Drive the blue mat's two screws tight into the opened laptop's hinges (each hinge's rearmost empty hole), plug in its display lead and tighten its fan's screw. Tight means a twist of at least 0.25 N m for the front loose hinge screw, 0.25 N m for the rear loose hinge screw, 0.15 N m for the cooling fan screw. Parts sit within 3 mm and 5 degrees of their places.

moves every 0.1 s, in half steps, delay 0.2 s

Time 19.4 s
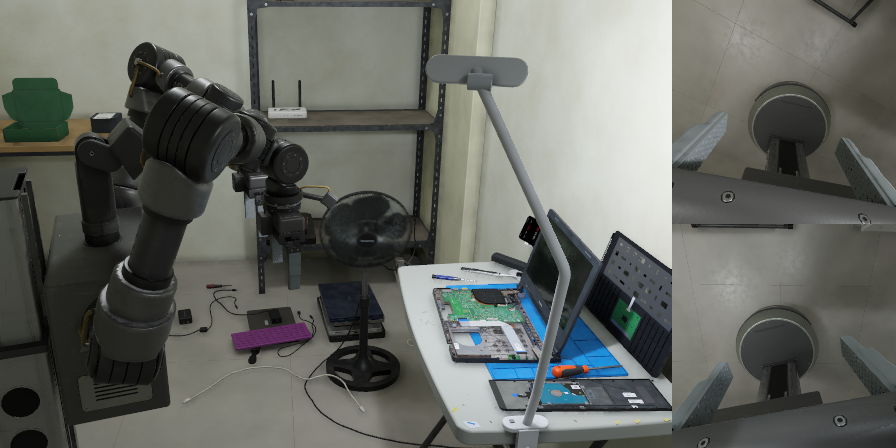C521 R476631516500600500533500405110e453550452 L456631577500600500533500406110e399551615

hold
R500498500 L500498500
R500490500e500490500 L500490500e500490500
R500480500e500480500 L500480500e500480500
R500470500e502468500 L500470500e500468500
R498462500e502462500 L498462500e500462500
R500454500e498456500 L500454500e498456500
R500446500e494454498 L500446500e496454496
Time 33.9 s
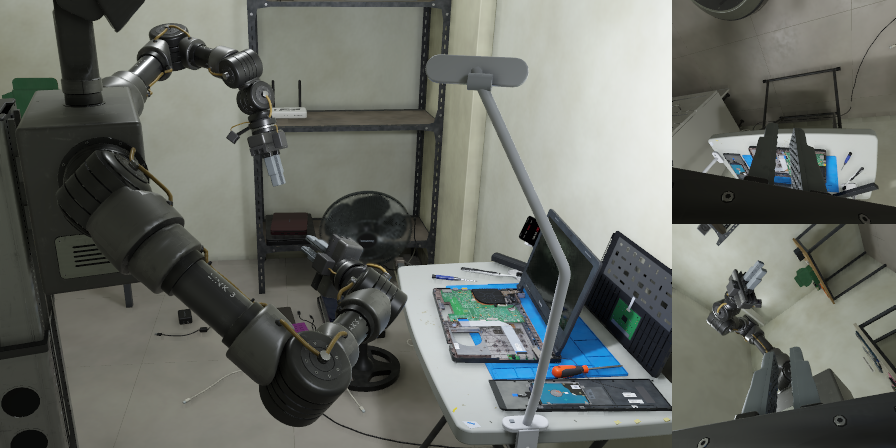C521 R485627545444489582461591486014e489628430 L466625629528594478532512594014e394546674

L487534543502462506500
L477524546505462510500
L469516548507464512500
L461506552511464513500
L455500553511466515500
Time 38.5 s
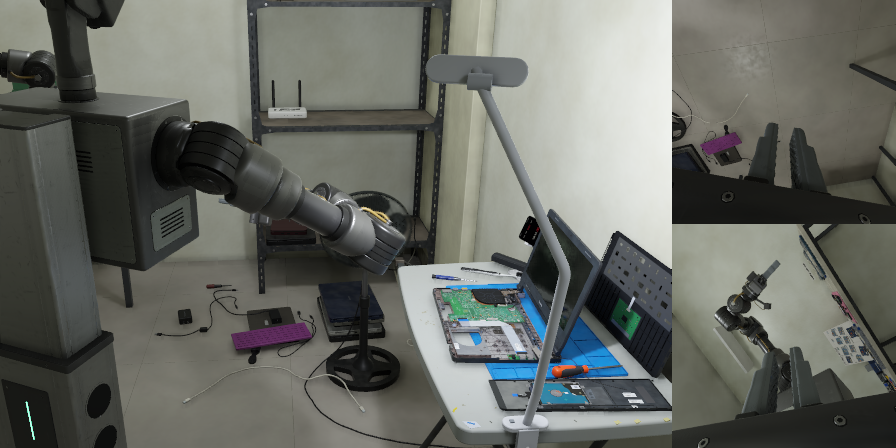C521 R433626620402490514485591462014e521628546 L316629666491598515405487527014e270545634

L504500502 B549498456
B555498449
R504502502 L504500502500502502500 B559497445
B564497442
L502500500 B569496437
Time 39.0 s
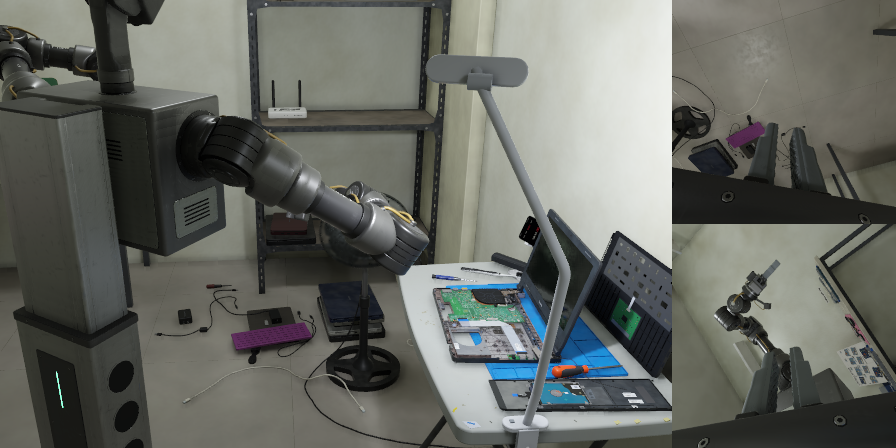C521 R459626634405490530479591465014e535628546 L352629698493598516411487543014e301545673

B572496435
B574495432
L502498498 B576495430
R502500498 B577495430
B576495432
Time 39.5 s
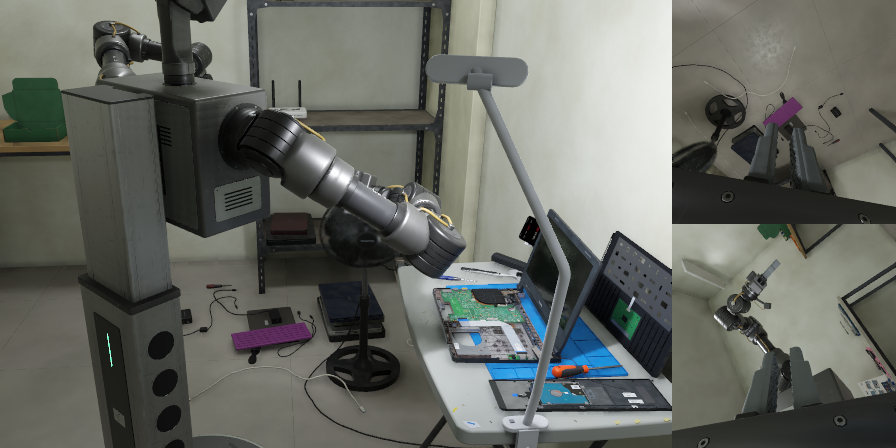C521 R501626645415490551471591471014e554628541 L412629732497598517424486563014e357545721

B576495431
B572495434
B570495437
B568495439
B563496445
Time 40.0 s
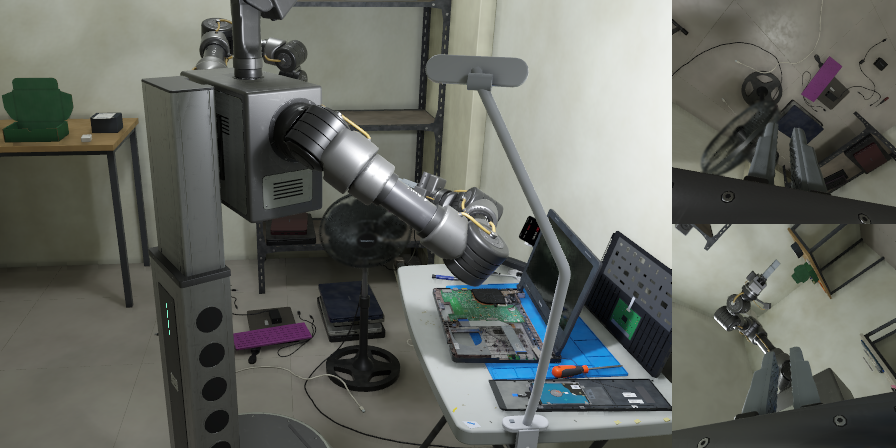C521 R546627645430490571465591478014e571628532 L481629752501598518441486580014e425545754

B559496448
B553497454
B547497458
L496498498 B540498466
B532498471
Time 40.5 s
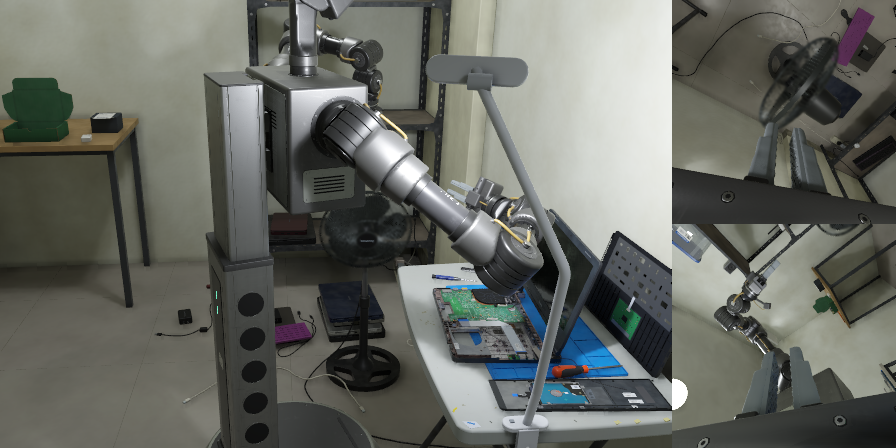C521 R580627638444489582461591485014e583628523 L535629755504598517457486589014e480545768

R496498500 L494498500 B525499479
B517499485
R496498502 L494498500 B509499494
B503499495
B500499491
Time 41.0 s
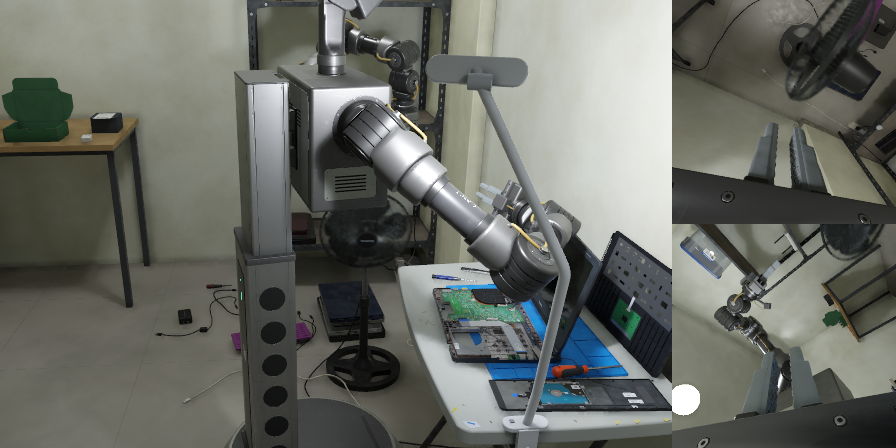C521 R593627634450489586460591488014e588628519 L557629754505598517464486592014e502545771

B499499482
B500499472
R504502496 L506500498 B500499464
B500499458
B500499451
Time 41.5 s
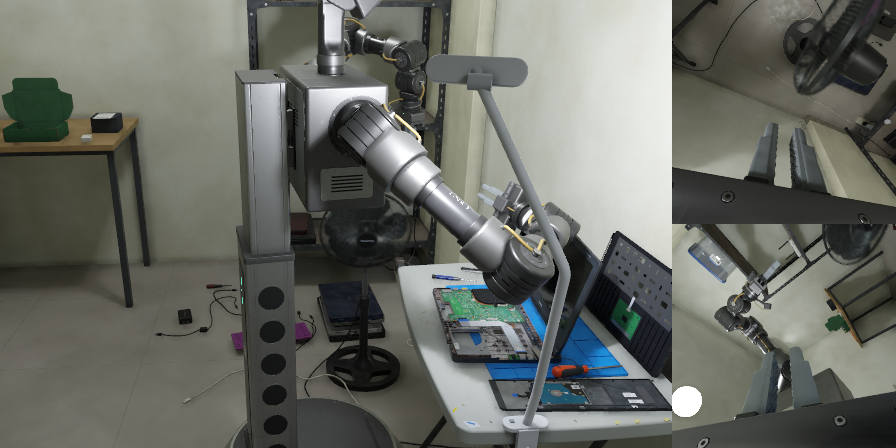C521 R593626627456489589460591491014e582628512 L565629749507598516470486594014e512545769

B500499444
L500500498 B500499437
B499499432
R500500498 B499499427
B499499422
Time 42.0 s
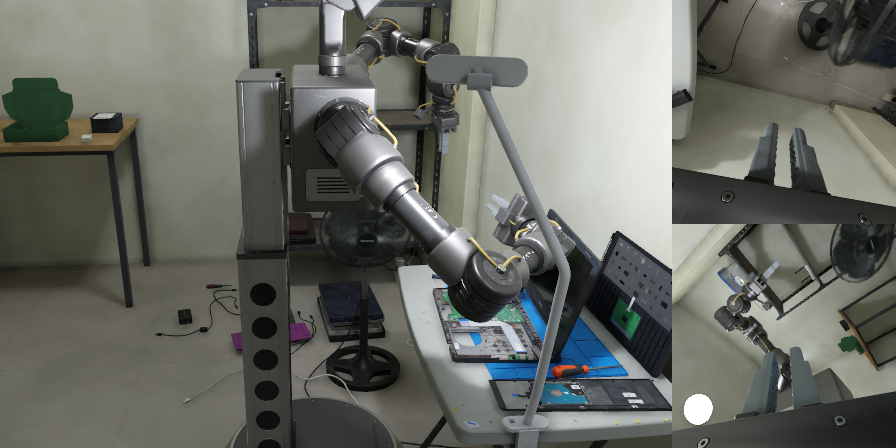C521 R594627605475489596459591499014e559628495 L591629730510598515489486598014e544545760

R498498498 B500499417
L500498498 B500499415
L502500498 B499499412
B499499414
B499499411
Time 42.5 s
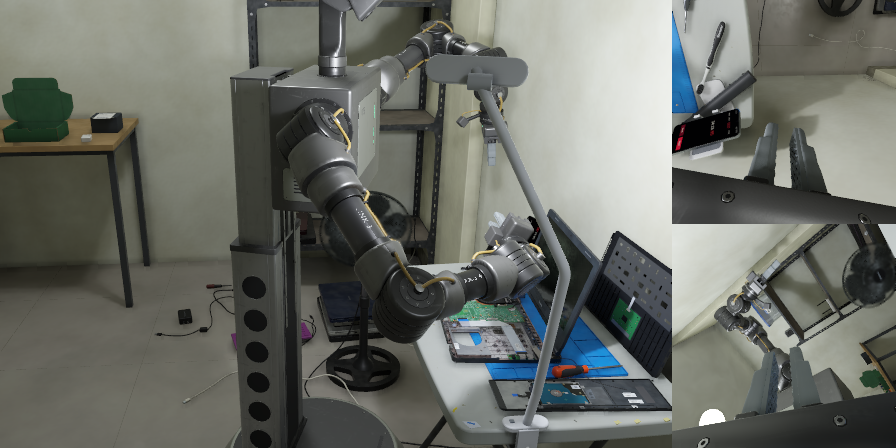C521 R587627574504489599460591511014e521627479 L621629694514598511518486597014e584545737

B499499413
B499499413
B499498417
B499498420
B499498424
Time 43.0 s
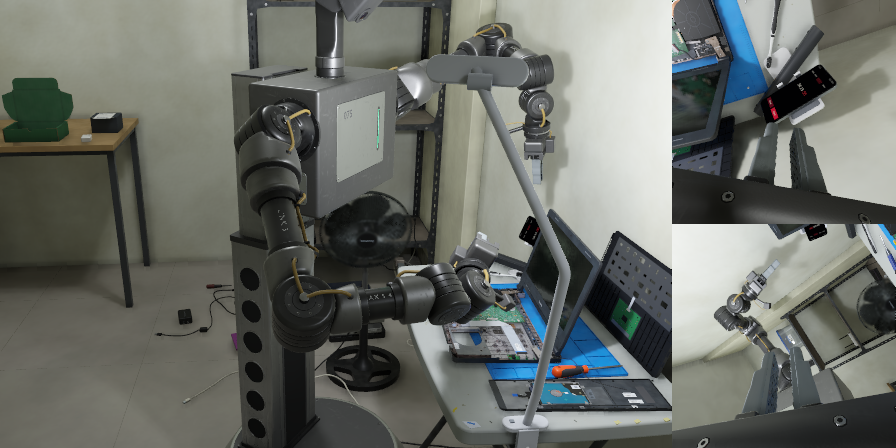C521 R569626545534489593466591523014e478627474 L639629649517598507547486587014e617545701

B499498429
B499498433
B498498441
R500500502 L500500502 B498498446
B499498453
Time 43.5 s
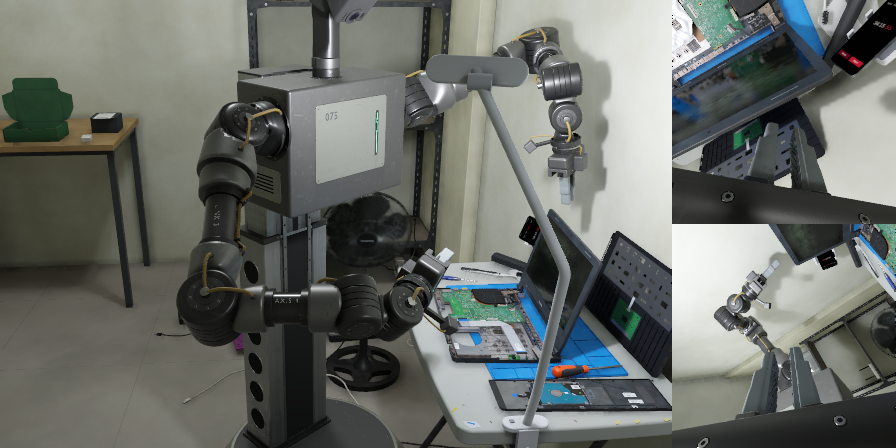C521 R550626526556489582472591531014e444628480 L642629610518598502567486573014e634545666

L500498504 B499498461
R502500500 L500500502 B499498471
B498498479
L500500504 B498498487
R502500502
